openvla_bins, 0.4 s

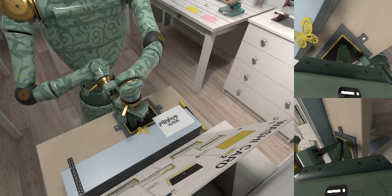R -106 59 756, 46 88 -14, -27 29 92, 6. L -53 99 729, 1 69 72, -87 -35 34, 0. Base. Camera 616, 0 -69 -73

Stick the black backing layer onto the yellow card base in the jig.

127 124 127 111 136 120 24 128 128 128 128 128 128 0 128 128 128
